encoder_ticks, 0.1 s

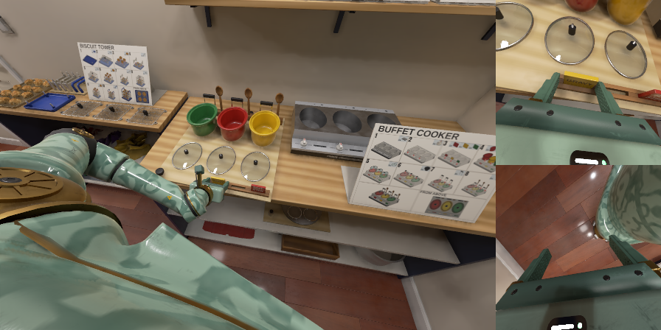R joints 28 29 -128 52 -117 20 -129, 83 -324 558, -26 0 -97, -1 100 0, 110. L joints 47 64 -105 119 5 -86 143, 385 339 886, 77 23 -60, 28 -96 0, 68. Torso joints 430. Base. Head 30 50. Camera 104 39 1462, 56 32 -77, 50 -87 0
2369,2375,596,2638,721,2278,577,110,2585,2772,859,3405,2106,1072,3672,68,430,0,0,2048,2390,2617

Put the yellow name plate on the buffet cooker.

2369,2375,596,2638,721,2278,576,110,2644,2800,871,3431,2244,1149,3561,68,430,0,0,2048,2390,2617
